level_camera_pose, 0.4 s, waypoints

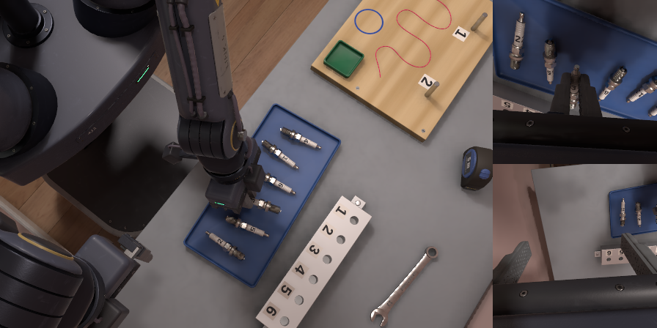R -162 564 3, 0 100 0, 60 0 80, 110. L -2 792 169, 21 96 -19, 31 12 94, 9. Camera 849, 0 96 28, 100 0 0
R460641251500600500560500580110 L500698292521596481531512594009

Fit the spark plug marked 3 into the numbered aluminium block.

L506688285488596474503526597000
